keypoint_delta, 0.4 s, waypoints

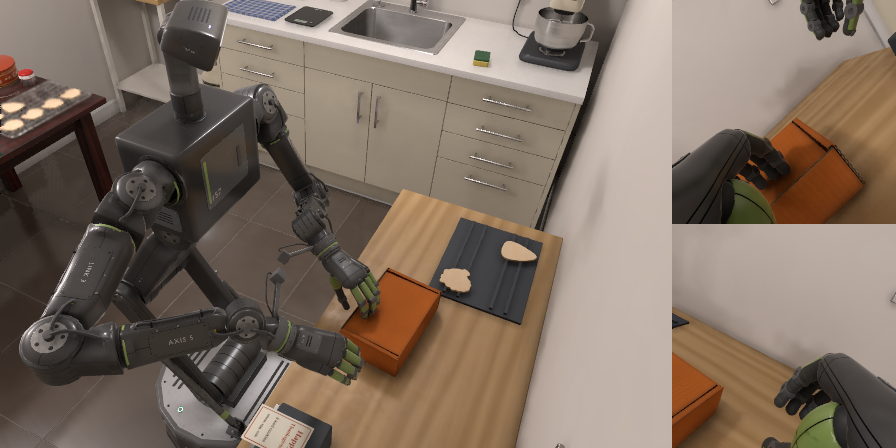R 36 859 573, 39 90 19, 89 -32 -33, 30, tips 15 24 125, 21 69 125, 4 70 125, -13 70 121, -28 72 109. L 71 949 773, 29 91 -30, -64 41 65, 53, tips 15 -15 124, 21 -81 125, 4 -84 125, -13 -80 122, -28 -81 109. Base. Camera 1012, 2 66 75, 100 -3 0

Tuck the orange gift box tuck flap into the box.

R418504490524501462524483458t499500499i500500500m500500500r500500500l500500500 L511469499502498498494506506t500498500i500504500m500507500r500502500l501502500 B500501500
